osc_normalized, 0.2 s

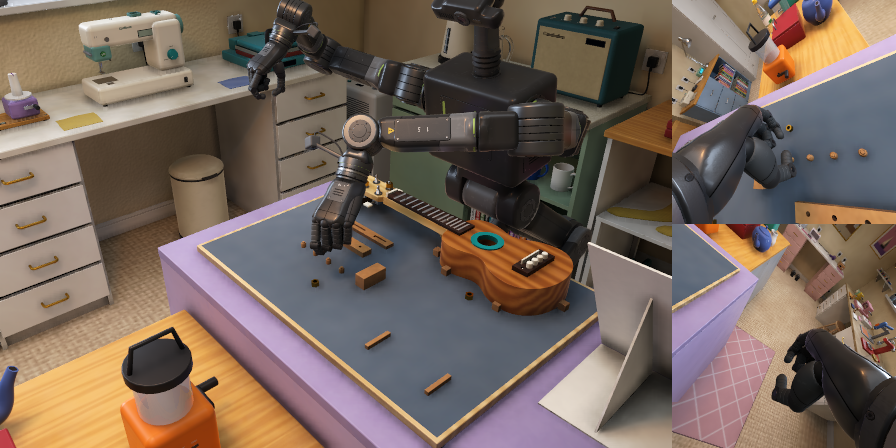R 424 -385 179, 0 0 -100, 100 0 0, 10, tips 18 29 107, 18 65 107, 6 44 74, -10 40 66, -22 39 59. L 642 124 64, 0 0 -100, -93 -36 0, 10, tips 18 -29 106, 18 -65 108, 7 -43 74, -10 -40 66, -21 -39 60. Base. Camera 1245 870 686, -55 -66 -51, -77 64 -1

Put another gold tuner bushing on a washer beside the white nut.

[0.000, 0.000, 0.000, 0.000, 0.000, 0.000, 0.78, 0.000, 0.000, 0.000, 0.000, 0.000, 0.000, 0.000, 0.000, 0.000, 0.000, 0.000, 0.000, 0.000, 0.000, 0.000, 0.181, 0.069, -0.057, 0.001, 0.004, 0.167, 0.79, 0.000, 0.000, 0.000, 0.000, 0.000, 0.000, 0.000, 0.000, 0.000, 0.000, 0.000, 0.000, 0.000, 0.000, 0.000, 0.000, 0.000, 0.000]
